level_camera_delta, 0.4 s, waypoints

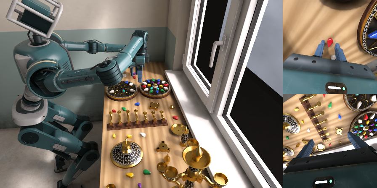R -3 542 958, 0 100 0, 3 0 100, 110. L -51 777 1379, 0 100 0, -79 0 -62, 34. Base. Camera 1505, 0 57 82, 100 0 0

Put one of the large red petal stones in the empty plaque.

L500520499500505500500 B500500500
